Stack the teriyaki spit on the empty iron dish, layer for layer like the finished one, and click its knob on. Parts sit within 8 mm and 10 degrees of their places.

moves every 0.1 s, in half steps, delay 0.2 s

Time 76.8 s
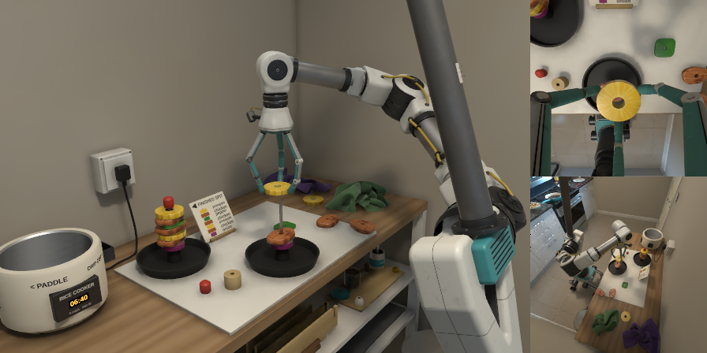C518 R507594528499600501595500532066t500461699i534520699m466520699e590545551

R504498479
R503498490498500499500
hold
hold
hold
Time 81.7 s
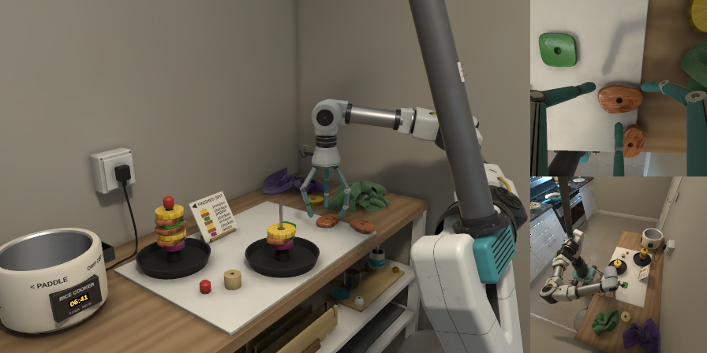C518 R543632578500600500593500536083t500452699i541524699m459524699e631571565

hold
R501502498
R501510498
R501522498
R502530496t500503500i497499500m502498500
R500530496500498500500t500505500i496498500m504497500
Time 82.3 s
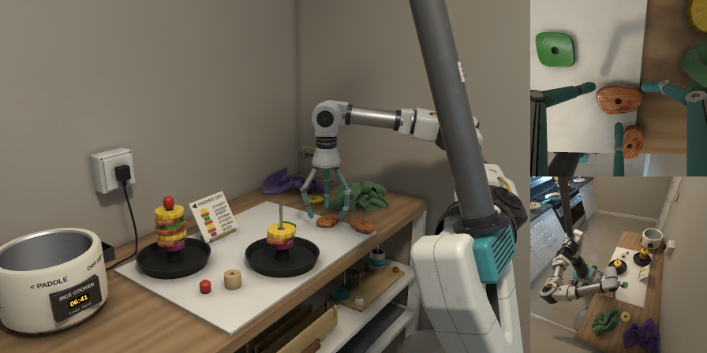C518 R543634579500600500593500536083t500452699i541524699m459524699e631571565

R500524496i496498500
Rt500502500
Rt500506499i492495499m508496499
R501500498t500502500i498499500m502499500
Rt500506499i493496499m507496499
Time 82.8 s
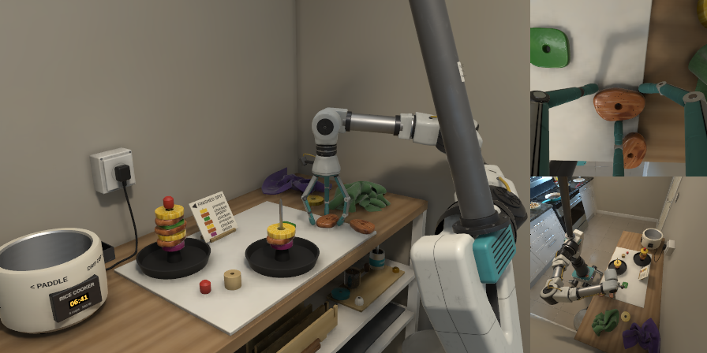C518 R543639579500600500593500537074t500456699i537522699m462521699e631574565

Rt500500501i499500500m501499500
Rt500505500i493496499m507496499
Rt500508499i490494498m511494498
R499496497i490495499
R500486496t500508499i490496499m512493498
R497470492
R490442479
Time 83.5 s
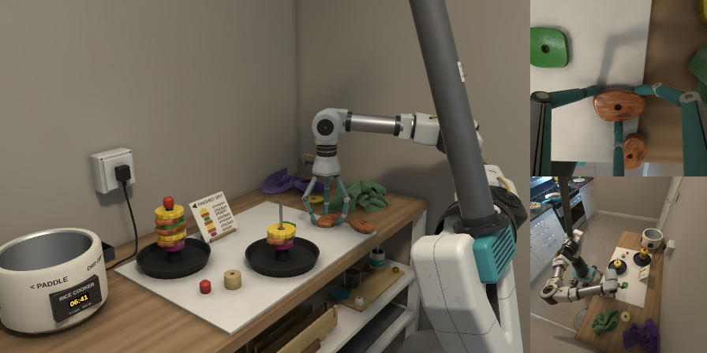C518 R543639579500600500593500537063t500462699i532517698m466519699e631574565

R479420462
R461406438500502500500e459454493
R447402418
R437402402
R434404395500502500500i491498498
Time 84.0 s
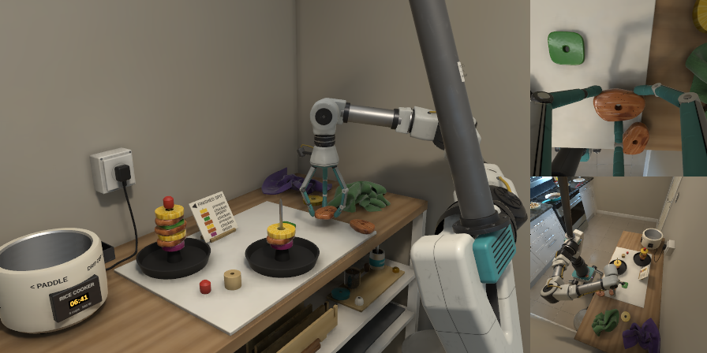C518 R541629575500600500593500536061t500463699i531517699m467519699e629570565

R435406394
R435404394500504500500e424442478
R435404394e422440472
R433406393e419438466
R430414389500502500500e416442463
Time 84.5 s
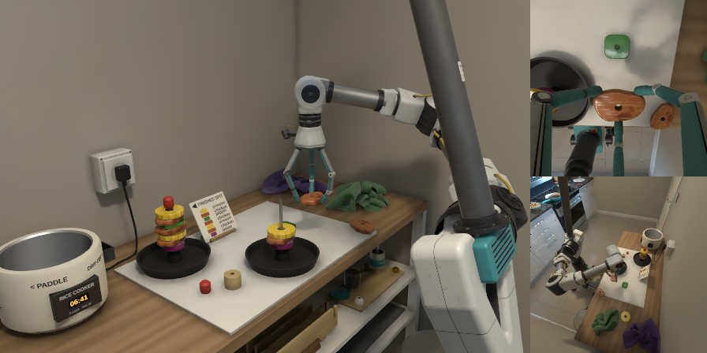C518 R528611556500600500594500535061t500463699i530518699m466519699e615558562

R427428386e415448460
R427452386500502500500e413456459
R431472392
R445488412
R462496437499502502500i491499499m511492498
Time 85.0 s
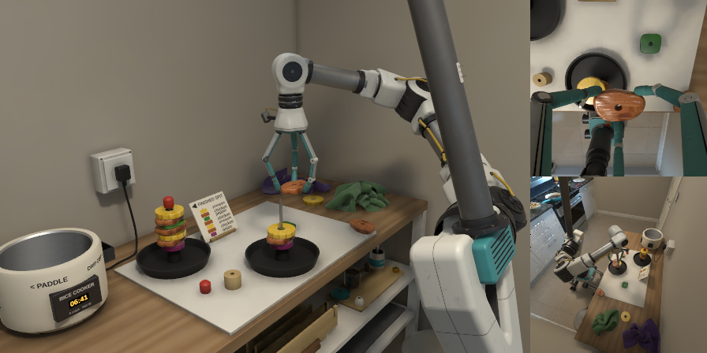C518 R515596535500600500594499533061t500463699i530518699m466519699e598546554

R480500463
hold
R497498492
hold
Ri492497499m512494498
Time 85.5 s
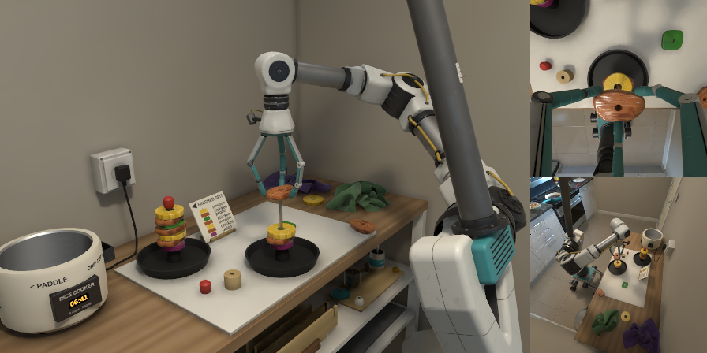C518 R507595523500600500595500532061t500463699i530519699m466519699e589543550

hold
hold
R499502497500496500500
R498510499500492500500
R498524499
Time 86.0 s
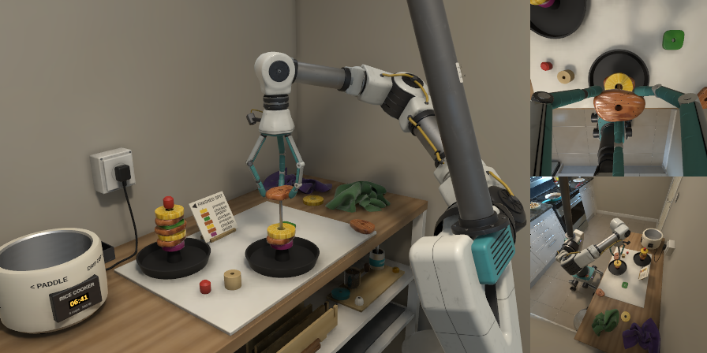C518 R507595522500600500595500532061t500464699i530518699m466519699e589543550

R499540497
R499560497
R502576496e504530520
R501582498
R502580496
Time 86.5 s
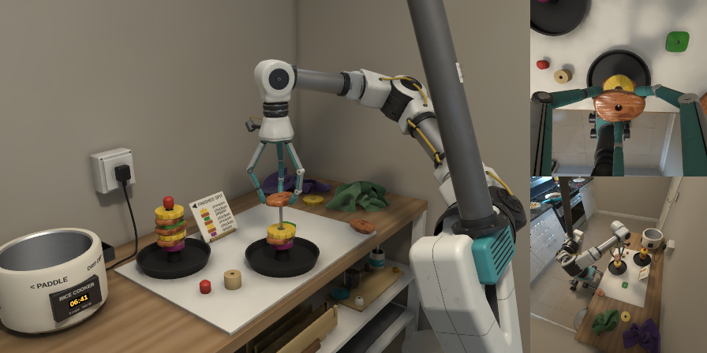C518 R507599523500600500593500536061t500464699i530518699m466519699e589546551

R502564496
R500546496t500504500i494498499m509495499
R499528497t500501500i498499500m503498500
Rt500499500i501500500m499500500
Rt500499500i501501500m499501500
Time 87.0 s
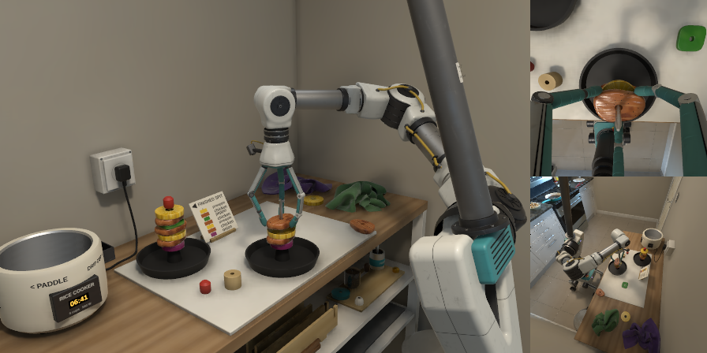C518 R507615523500600500593500536061t500463699i530518699m466519699e589551555

Rt500498500i502501500m499501500
Rt500498500i502502500m499501500
Rt500494500i506504500m496502500
Rt500493500i507504500m494503500
Ri506503500m496502500
Rm499501500
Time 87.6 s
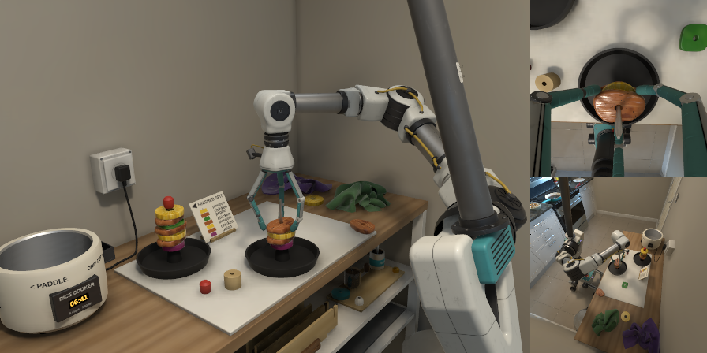C518 R506617523500600500593500536069t500459699i534521699m463521700e589552555

Ri502500500m501500500
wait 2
R502488496
R501476498
R501458512
R503448530
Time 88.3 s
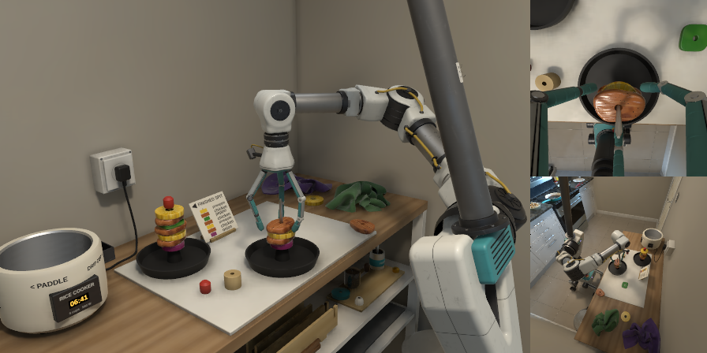C518 R507616523500600500593500536080t500454699i540523699m460523700e589552555

R504456564
R508474596i499500500e529512514
R509504616t500501500m501499500e530522520
R511530622500502500500
R513554618
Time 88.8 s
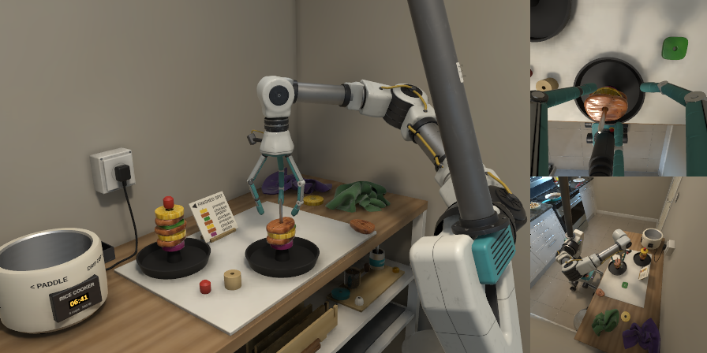C518 R507609531500600500593500536080t500454699i540523699m460523700e592551555

R513568614502504501500
R513578609503504499500
R513578605
R513574596503504499500
R511564586
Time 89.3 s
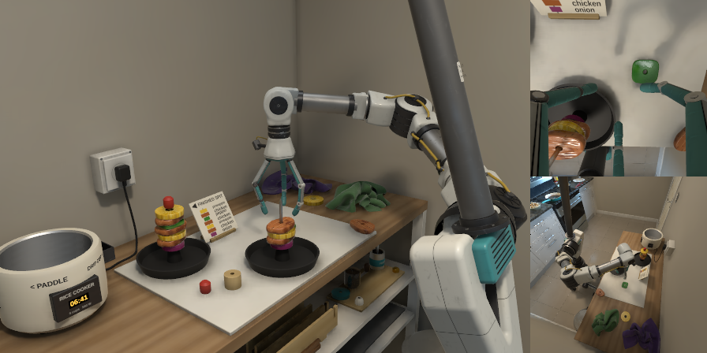C518 R509621556500600499594500534078t500455699i539523699m460523700e598558560

R508550564
R506534546
R502518523
hold
hold
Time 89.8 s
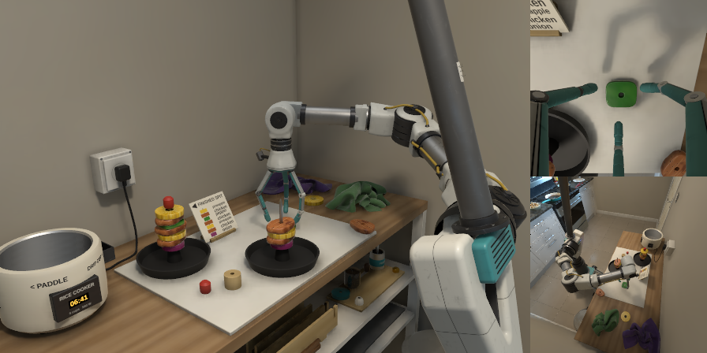C518 R511632571500600500595500532078t500455699i539523699m460523700e600565563

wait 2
R501502498
R501510498
R501522498500498500500e499506502
R501530498t500503500i498498500m503499500e503512504
R502530496500496500500t500505500i496497500m505498500
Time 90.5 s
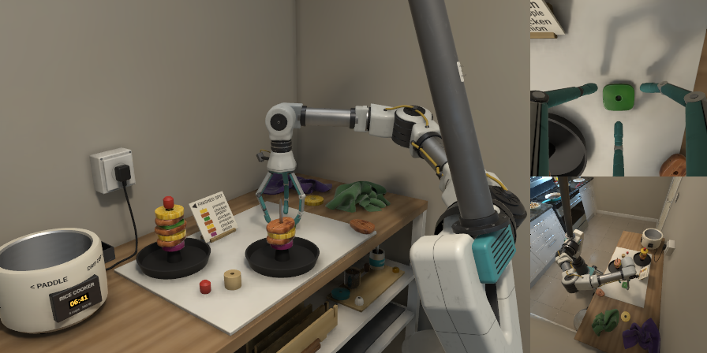C518 R511633572500600500595500533078t500455699i539523699m460523700e600566563

R502524496i496497500m504498500
R501514498t500501500i499499500m501499500
R499506497t500505500i493496499m507496499
Rt500502500i498499500m502499500
Rt500504499i495498499m505497499
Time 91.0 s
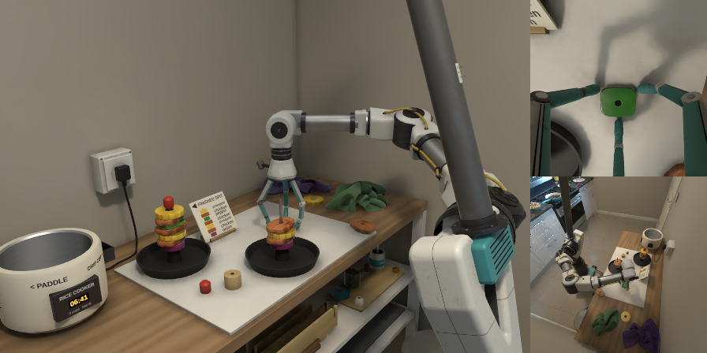C518 R511639572500600500594500534069t500459699i536520699m464521700e600568564

Rt500508499i490495499m510494499
Rt500509499i489494498m511494498
Rt500508499m510494498
R501494498i491495498m510494498
R501484498
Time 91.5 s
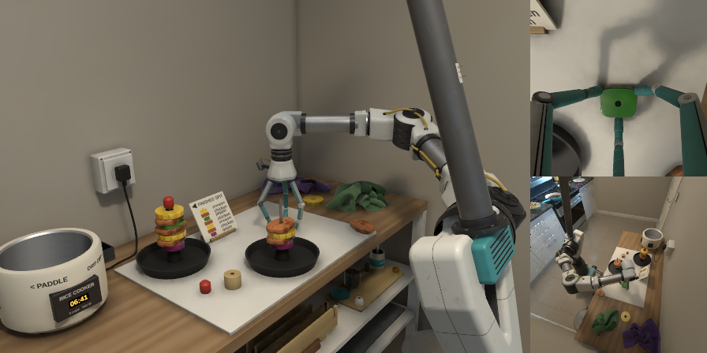C518 R511639572500600500594500534056t500465699i529517699m470518699e600568564

R501468494
R500442482
R497416465
R496396440
R494388419e488448479
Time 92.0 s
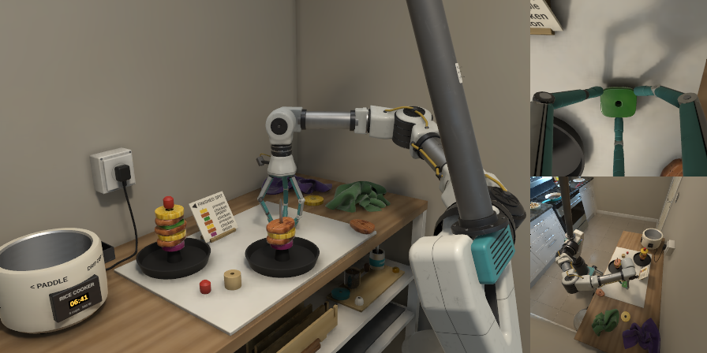C518 R511636572500600500594500534056t500466699i529517699m470518699e600567564

R495384403500502500500
R493382398
R494384396
R492386395
R494394387
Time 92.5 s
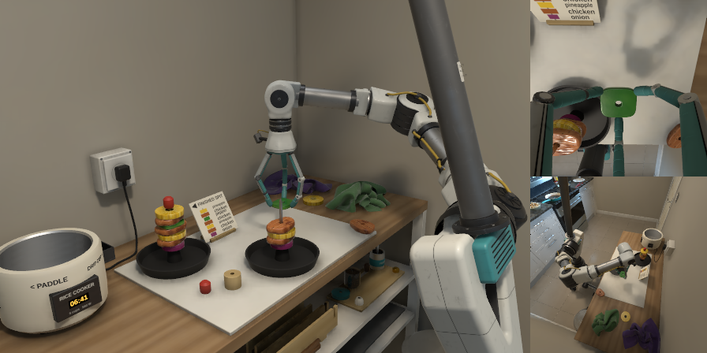C518 R510613556500600500594500534056t500466699i529517699m470518699e598557560

R493408380e471448463
R491438375
R492464377500502500500
R494484401
R496496427
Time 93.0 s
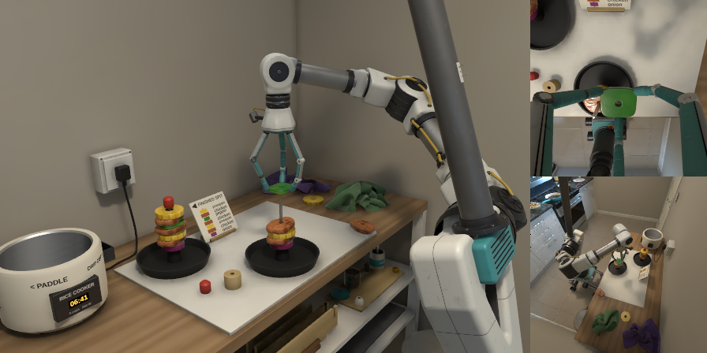C518 R508596536500600500594500533056t500466699i529517699m470518699e593546553

R499498457t500507499i490496498
R500500478498500499500
hold
hold
hold
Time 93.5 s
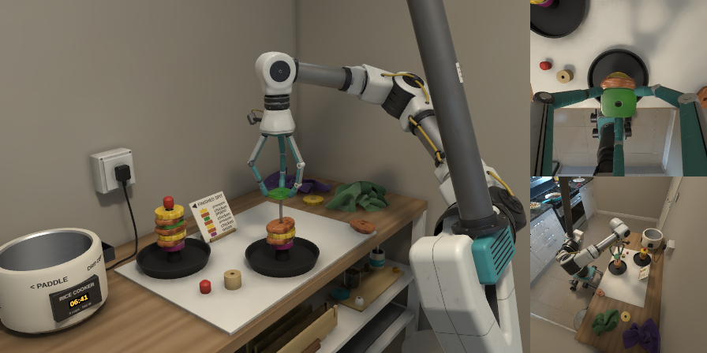C518 R507595522500600500595500532055t500466699i529517699m470518699e590543550

R499506497500498500500
R499518497500496500500
R499536497
R499552497500496500500
R500568496
R500576496e504530520
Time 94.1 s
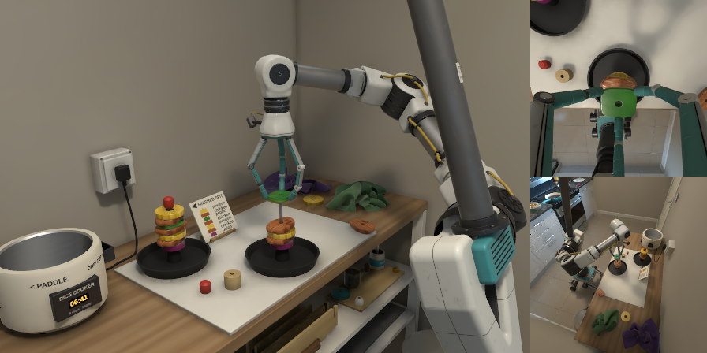C518 R507596522500600500594500534055t500466699i529517699m470518699e589544550

R500568496
R502550496t500505499i493497499m508495498
R502528496t500502500i498499500m503498500
R501514498t500499500i501500500m499500500
Rt500499500i501501500m499501500
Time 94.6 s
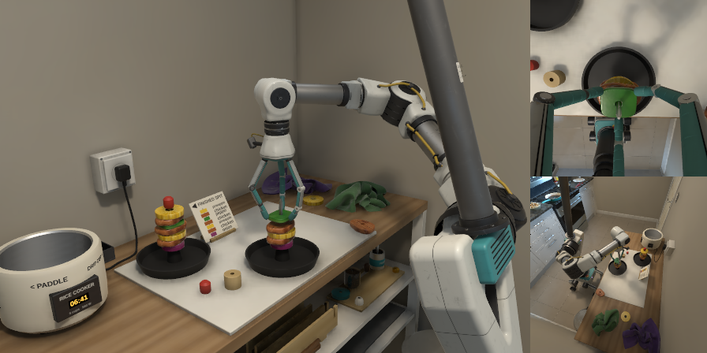C518 R507610522500600500594500535056t500466699i529517699m470518699e590549553

Rt500498500i502501500m498501500
Rt500498500i502501500m498501500
Rt500494500i505503500m495502500
Rt500494500i506503500m495503500
Rm496502500
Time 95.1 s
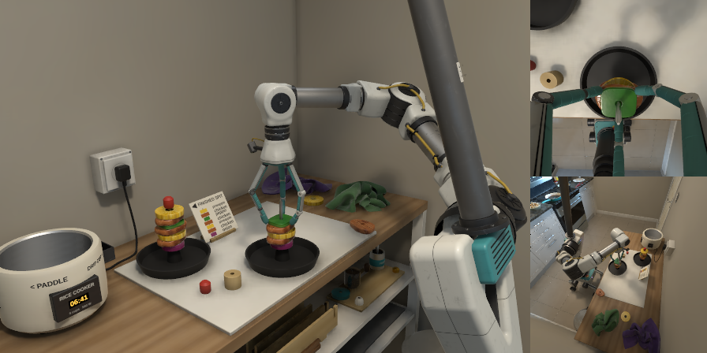C518 R507612522500600500594500535061t500464699i531519699m468519700e590550554

Rt500498500
Rt500499501
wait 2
R500488496
R503476499
R513464515
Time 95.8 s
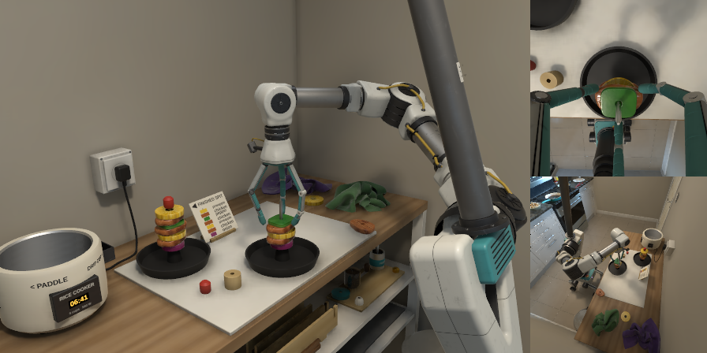C518 R507612522500600500594500535073t500457700i537522699m463521699e590550554

R528460538t500497500i503501501m498501500
R549470567t500496500i504502501m496502500
R569484586500498500500e584520529
R588506588500496500500i502501500
R601524584500494500500
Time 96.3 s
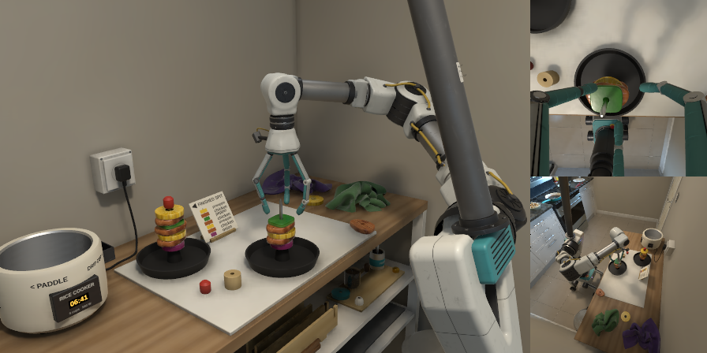C518 R512607529500600500594500535079t500454700i540523700m460523699e594549555

R608538574500494500500
R612546567502492501500
R613550561503492499500e615558520
R614552559501492498500e614560512
R614552559501492498500e615564506
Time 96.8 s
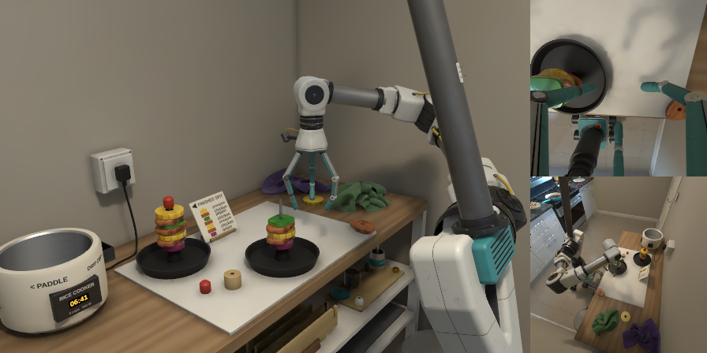C518 R531612545499600500592501539081t500453700i541524700m459523699e615557561

R613552561e616566500
R615552562501492498500
R612550558
R603552554501492498500
R590548547
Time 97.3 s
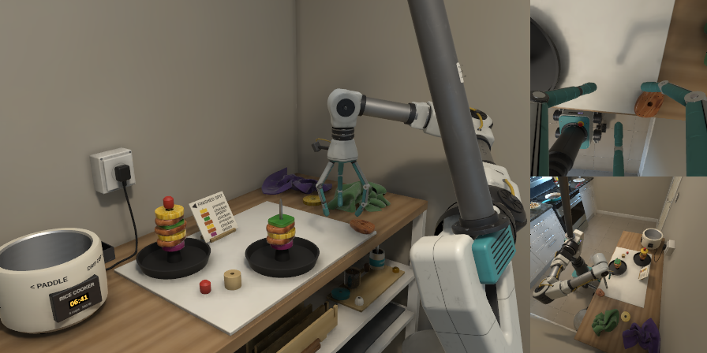C518 R553623557499600500590500543081t500453700i541524700m459523699e638569563

R570540535
R547528523500498500500
R526516511
R512508504
hold
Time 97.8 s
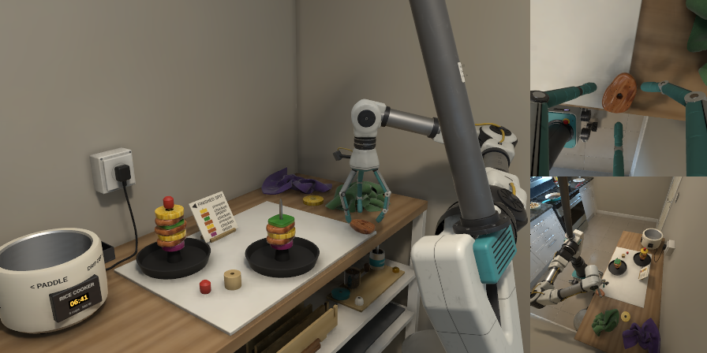C518 R568632566500600500589500546081t500453700i541524700m459523699e654581560

hold
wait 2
R499502497
R501510498
R501522498
R501530498t500503500i497499500m503499500
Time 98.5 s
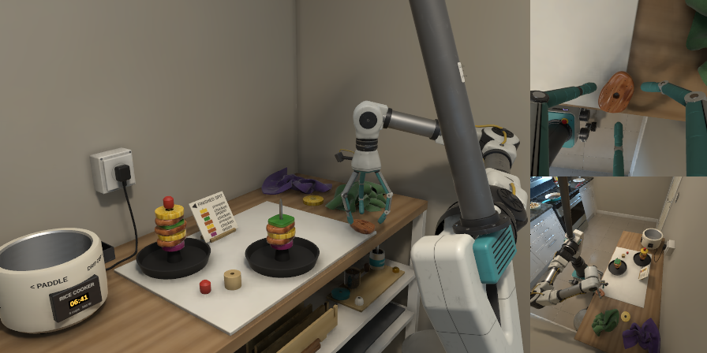C518 R569633566500600500589500546081t500453700i541524700m459523699e655582559

R502530496500502500500t500505500i496498500m504498500
R500524496t500505500i496498500m504498500
R502514496t500505500i496497500m504497500
Rt500505500i495497500m504497500
Rt500505500i495497500m504497500
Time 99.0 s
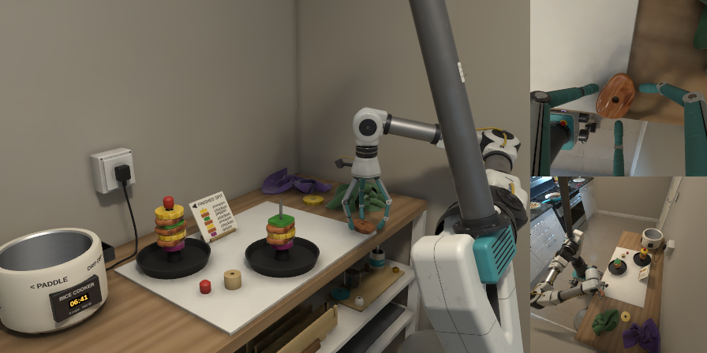C518 R570638566500600500589500546073t500458700i538522700m463522699e656584559

Rt500506500i495497500m504498500
R499498497t500501500i495497500m501500500
Rt500504499i495497499m505497499
Rt500508498i490494497m510493498
R499496497t500510498i490493497m512493498
R499486497m511493498
R498472495
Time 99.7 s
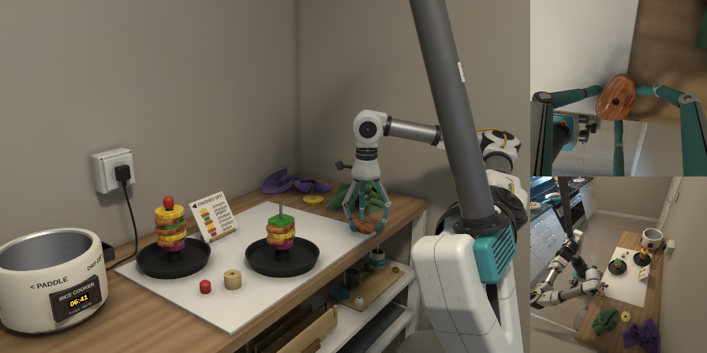C518 R569639566500600500589500545062t500463700i532519700m467519699e656584559

R487446487500508500500m509493498
R470426474500520500500e465460507
R445414454500534500500
R423412439501546498500
R409414428501554498500
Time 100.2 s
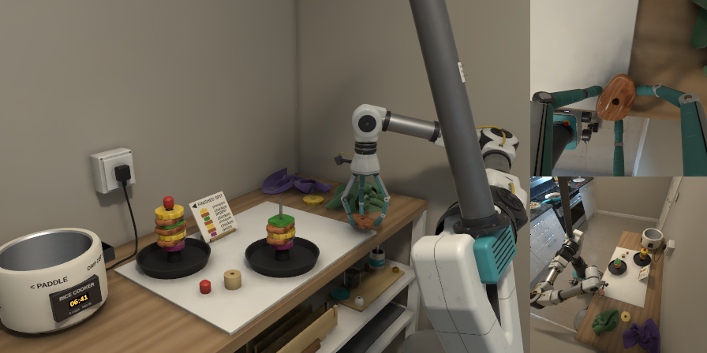C518 R568633565500600499591500542061t500464699i531518699m468519699e654582560

R402416424500558500500e403422510
R401418421500560500500
R402418422500560500500
R401418421500560500500
R401418421502560501500e396420480
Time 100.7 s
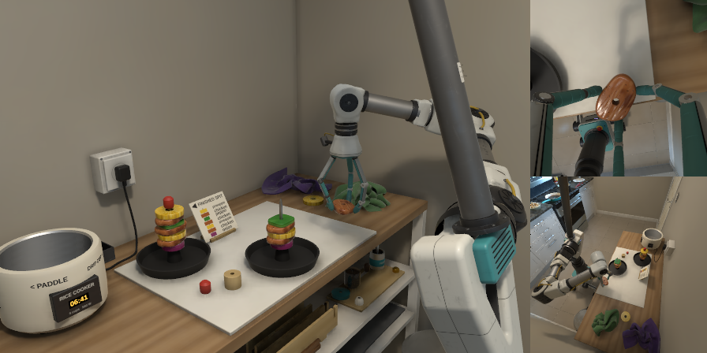C518 R551617553500600500600500509060t500464699i531518699m468519699e637566562

R402418420501560503500
R402420420501560503500
R398428418499560502500
R396442417500560500500e393436455
R397462420500556500500m509492498e397448455
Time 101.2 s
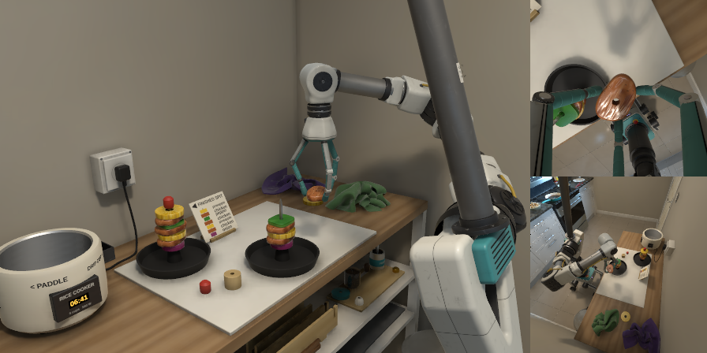C518 R532602538500600500595500469060t500464699i531518699m468519699e616550558

R404480423500550500500e408458456
R423492439499536502500
R445498457
R470500474
hold
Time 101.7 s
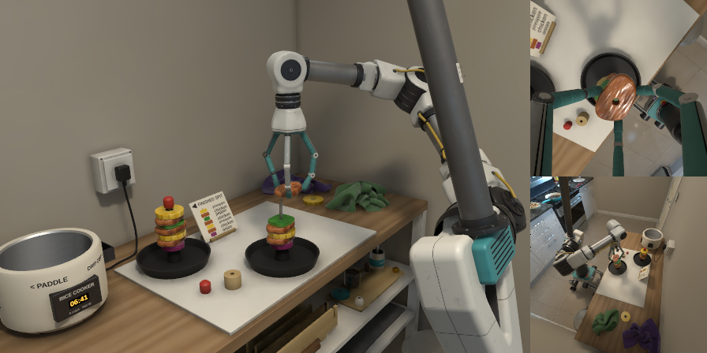C518 R513594523501600500578499438060t500463699i531518699m468518699e596539549

hold
hold
hold
R501506498500502500500i492493499
R501518498
R501532498
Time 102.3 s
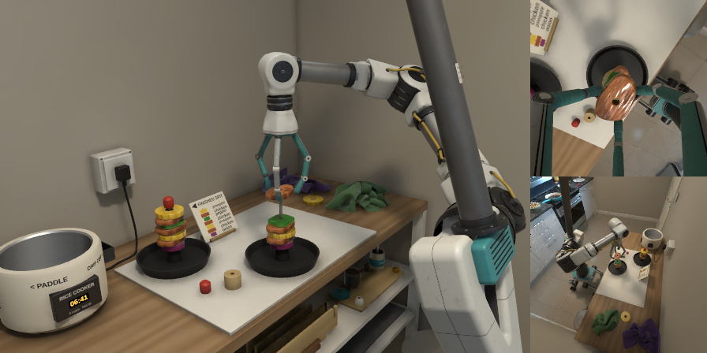C518 R509595520500600500576500435060t500463699i531518699m468518699e593539547

R499544497
R499556497
R500560496
R500554496
R502542496t500506499i494494499m507495499
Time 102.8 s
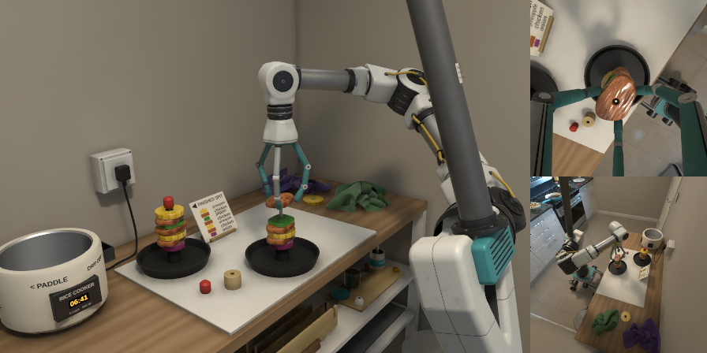C518 R509601521500600500575500434060t500463699i531518700m468518699e593541549

R501524498t500502500i498498500m502498500
R502512496t500499500i500501500m499500500
Rt500499500i501501500m499501500
Rt500498500i502501500m498501500
Rt500498500i502501500m498501500
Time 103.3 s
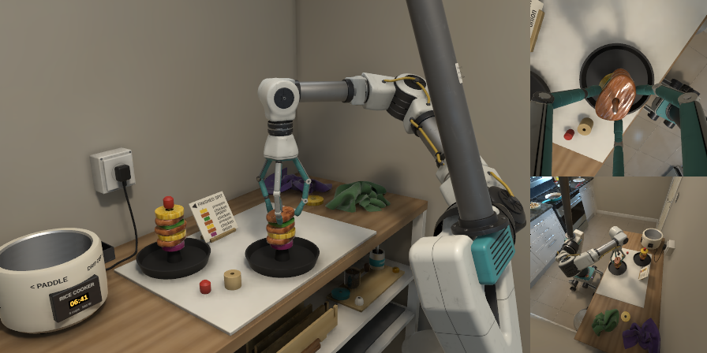C518 R509610521500600499575500434062t500462700i532519700m467519700e592544551

Rt500495500i506503500m495502500
Rt500494500i506503500m495503500
hold
hold
hold
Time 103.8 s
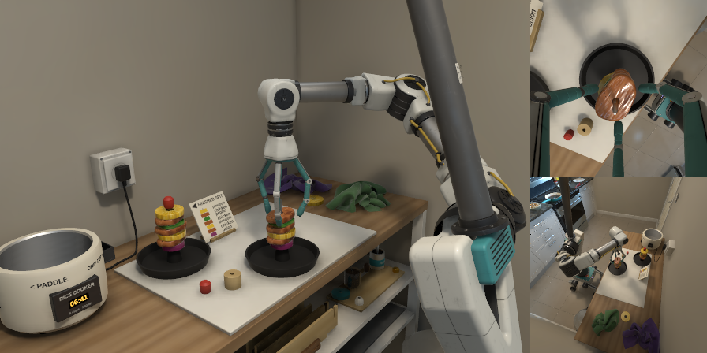C518 R509610520500600499575500434074t500457700i537522700m462521700e592545552

hold
R501486498
R503474499
R514458512e520486496
R533450528e537490503
R558458554e565504517
R577474579502498501500t500497500i503501500m498502500e582520528
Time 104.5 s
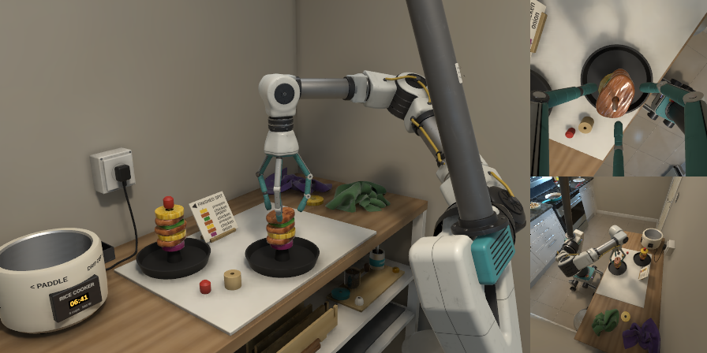C518 R510606521500600499575500434078t500455700i539523700m461522700e593544551

R575498605500496500500t500496500i504502500m496503500e585538536
R563516621501494498500e574544535
R545528630501492498500m498501500e560548532
R534536633501492498500e544548529
R529538635503492499500e534548526
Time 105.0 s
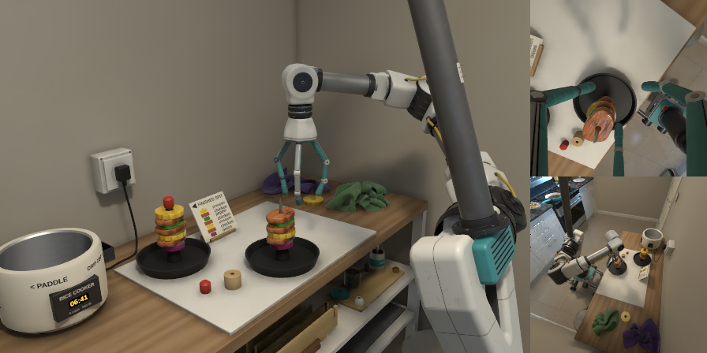C518 R522604539500600499576500436086t500451700i542524700m457525700e608546556

R526540636503492499500e530544521
R524538635502492501500e522538518
R524538635502492501500
R526538636502492501500
R526538636502492501500
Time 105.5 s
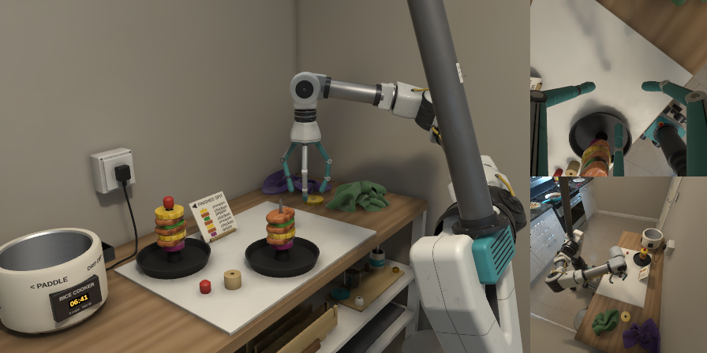C518 R527611563500600499580500439086t500451700i543524700m457525700e615555560

R526540636503492499500
R526540636503492499500
R526538636503492499500
R526538636502492501500
R526538636502492501500
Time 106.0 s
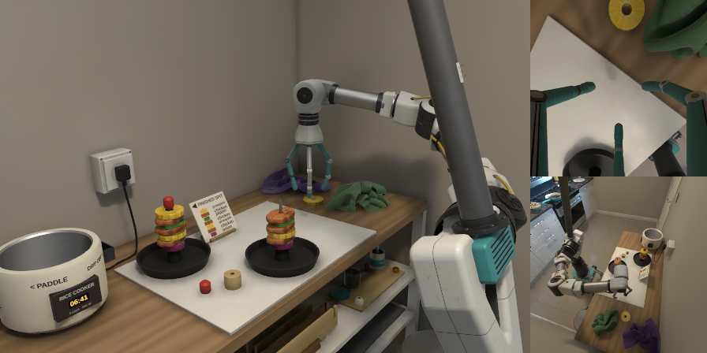C518 R532619593500600499583500444086t500451700i543524700m457525700e616561563

R527540634502492501500
R525540624503492499500
R522540609503492499500
R515534581
R511526555
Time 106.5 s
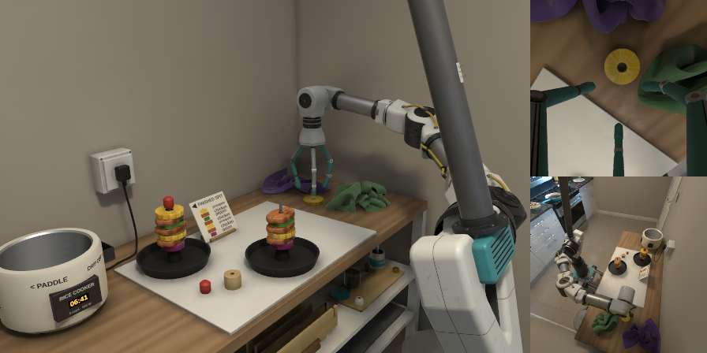C518 R537628620500600499586499449086t500451700i543524700m457525700e608567565

R505516530
hold
R502500501
hold
hold
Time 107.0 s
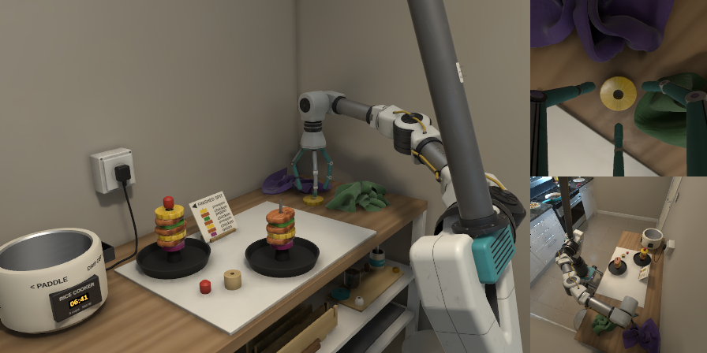C518 R539633630500600499587500451086t500451700i543524700m457525700e601571565

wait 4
R501506494
R501516494
R501532494
R501540494t500503500i498499500m502499500
R501542494t500505500i496498500m504497500e500518504
